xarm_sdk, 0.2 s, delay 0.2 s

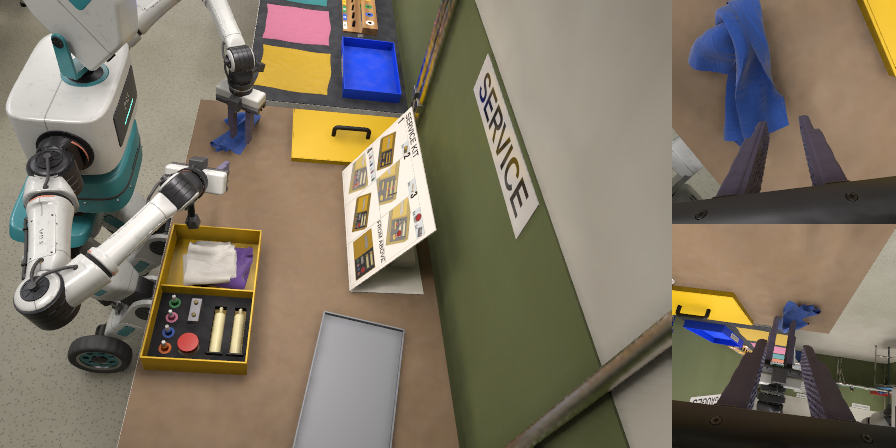R 363 -109 189, 17 84 -52, -98 17 -4, 41. L 407 145 62, 0 0 -100, 91 -41 0, 37. Base. Camera 494 -1046 1131, 13 63 -77, 99 -4 13
right.set_servo_cartesian([362.8, -108.9, 189.4, -175.6, 58.4, -96.3])
right.set_gripper_position(273)
left.set_servo_cartesian([407.3, 144.6, 61.6, -179.9, 0.2, 65.7])
left.set_gripper_position(245)
base.move(0.0, 0.0, 0.0)

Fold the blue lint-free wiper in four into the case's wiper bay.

right.set_servo_cartesian([362.0, -117.0, 190.2, -179.9, 61.8, -106.4])
left.set_servo_cartesian([405.7, 146.1, 56.9, -180.1, 0.0, 66.4])
